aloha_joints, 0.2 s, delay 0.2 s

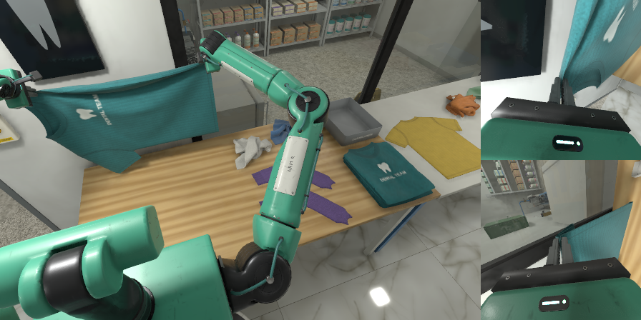R joints 126 38 -116 70 -92 52 -53, 844 -326 519, 79 0 -61, -61 0 -79, 5. L joints 111 37 -89 69 72 -64 -55, 852 294 519, 80 -1 -61, -61 0 -80, 4. Torso joints 648. Base. Camera -97 -156 990, 64 -20 -74, -32 -95 -2
[1.933, 0.648, -1.546, 1.207, 1.254, -1.116, -0.952, 0.04, 2.196, 0.658, -2.021, 1.224, -1.603, 0.904, -0.932, 0.05, 0.648, 0.000, 0.000, 0.000]

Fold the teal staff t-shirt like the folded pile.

[1.950, 0.630, -1.534, 1.166, 1.246, -1.102, -0.972, 0.01, 2.204, 0.635, -2.007, 1.178, -1.607, 0.907, -0.950, 0.06, 0.648, 0.000, 0.000, 0.001]
